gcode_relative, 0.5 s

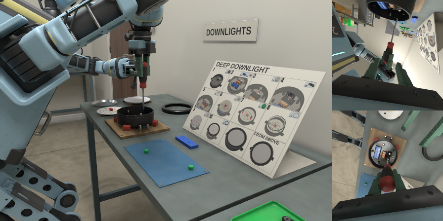R 426 -74 219, 0 1 -100, 81 59 1, 29. L 445 41 205, -22 -97 0, 97 -22 0, 46. Base. Camera 142 -955 335, 38 88 -28, 92 -39 1

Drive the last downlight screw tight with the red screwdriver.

T1 G91 G1 X1.2 Y0.5 Z-0.1 A-0.2 B-0.5 C62.1 S0.5
